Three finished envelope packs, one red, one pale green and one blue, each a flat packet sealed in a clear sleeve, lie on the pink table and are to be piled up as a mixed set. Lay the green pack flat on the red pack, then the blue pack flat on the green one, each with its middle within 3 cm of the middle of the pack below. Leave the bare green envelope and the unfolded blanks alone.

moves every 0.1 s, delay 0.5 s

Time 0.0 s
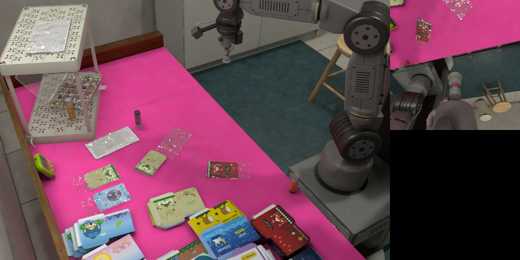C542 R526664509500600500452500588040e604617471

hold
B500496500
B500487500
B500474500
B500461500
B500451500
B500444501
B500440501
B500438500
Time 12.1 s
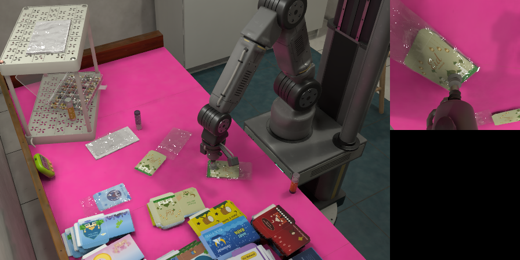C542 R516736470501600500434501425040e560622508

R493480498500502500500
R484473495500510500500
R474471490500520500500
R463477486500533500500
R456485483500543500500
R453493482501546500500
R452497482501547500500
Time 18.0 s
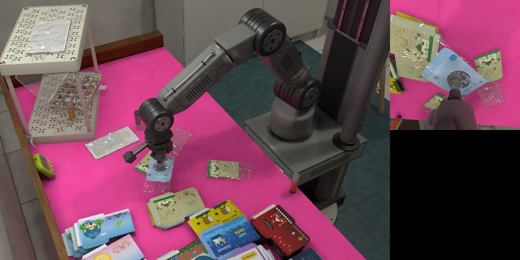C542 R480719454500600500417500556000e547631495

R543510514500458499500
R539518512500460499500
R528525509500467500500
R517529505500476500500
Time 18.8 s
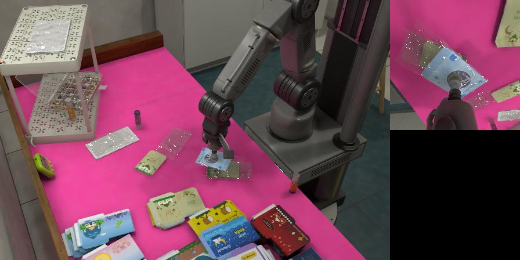C542 R518723466500600500422500437000e569619511

hold
hold
hold
hold
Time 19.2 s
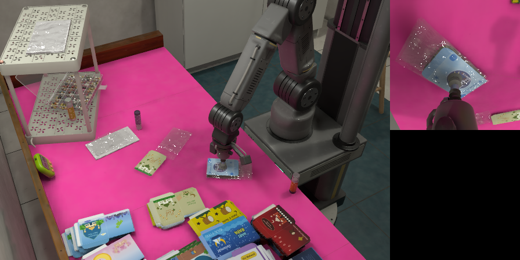C542 R524734468500600500438500421000e566620509

hold
R500488500
R500473500
R500460500
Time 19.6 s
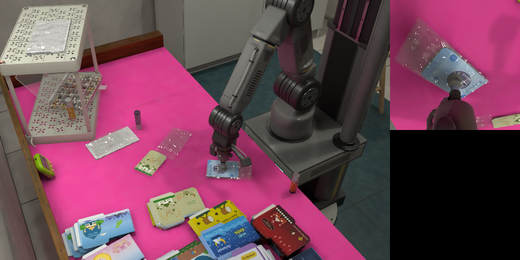C542 R524735468500600500438500421040e565620508

R499452500
R500451500
R500457500
R500475500
hold
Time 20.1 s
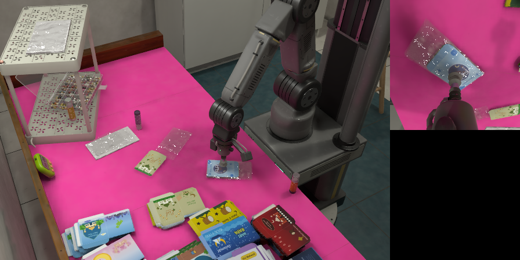C542 R524727468500600500438500421040e569619511

R499500500
hold
hold
hold
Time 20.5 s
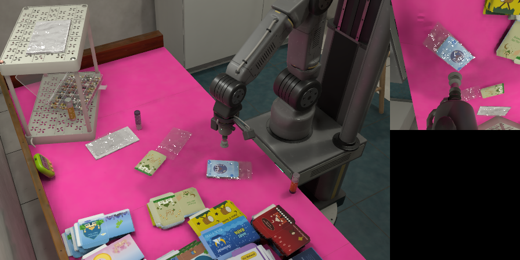C542 R524708468500600500438500421040e581617518

hold
hold
hold
hold
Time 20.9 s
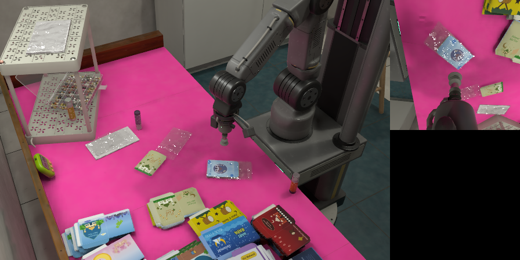C542 R523707468500600500438500421040e582616518

hold
hold
hold
hold
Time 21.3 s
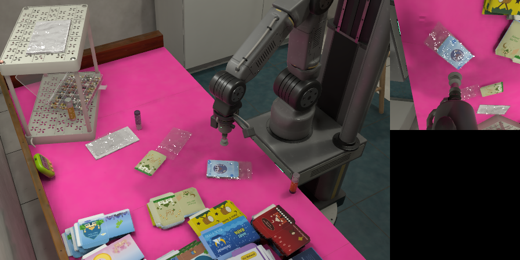C542 R523707468500600500438500421040e582616518

hold
hold
hold
hold
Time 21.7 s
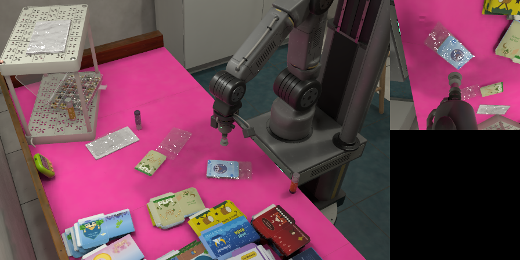C542 R523707468500600500438500421040e582616518

done
